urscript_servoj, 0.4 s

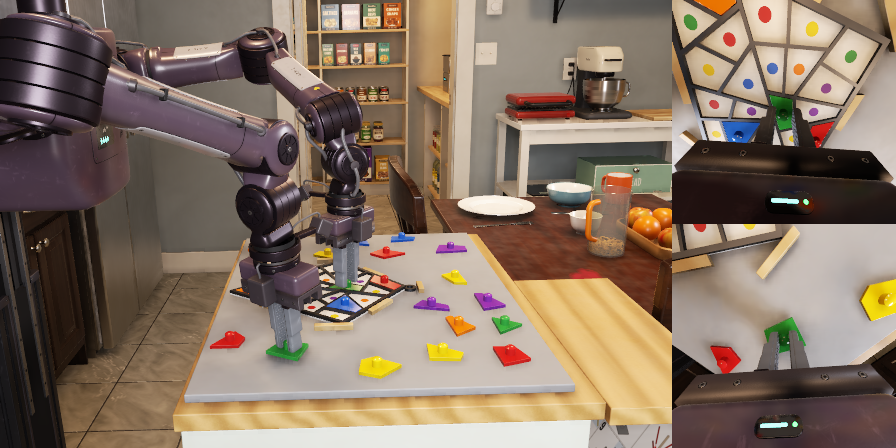R joints 106 57 -123 117 -62 -1 -82, 430 -226 33, 7 9 -99, 76 -65 -1, 13. L joints 98 5 -114 75 -69 14 122, 520 2 37, -1 0 -100, 62 79 0, 21. Torso joints 759. Base. Camera 497 -1047 443, 1 96 -28, 100 -1 -2
servoj([1.8537, 0.9868, -2.1406, 2.0337, -1.0851, -0.0227, -1.4302]) # right
rq_move(225) # right
servoj([1.7132, 0.0913, -1.9912, 1.3071, -1.2119, 0.2415, 2.1349]) # left
rq_move(206) # left
set_torso([0.759])
set_base([0.000, 0.000, 0.0000])

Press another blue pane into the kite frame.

servoj([1.9171, 0.8497, -2.0613, 2.0255, -1.1530, 0.0832, -1.4187]) # right
rq_move(255) # right
servoj([1.8243, 0.1825, -2.0134, 1.3555, -1.2333, 0.3252, 1.8807]) # left
rq_move(193) # left
